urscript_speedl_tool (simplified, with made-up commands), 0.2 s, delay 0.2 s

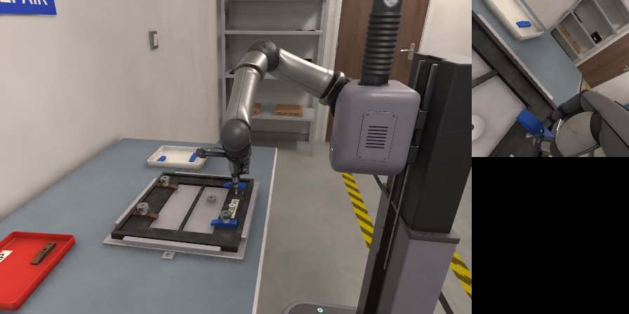R 4 414 783, -1 100 2, 19 -2 98, 6, tips 13 26 104, 13 50 106, 6 38 53, -9 36 47. Base. Camera 458, 0 40 92, 100 0 0

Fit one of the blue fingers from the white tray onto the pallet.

speedl(in_tool([-0.002, 0.002, 0.024, 0.00, 0.00, 0.00]), a=5)
rq_move(255)
set_thumb([0.000, 0.000, 0.000])
set_index([0.000, 0.000, 0.000])
set_middle([0.000, 0.000, 0.000])
set_ring([0.000, 0.000, 0.000])
set_base([0.000, 0.000, 0.00])
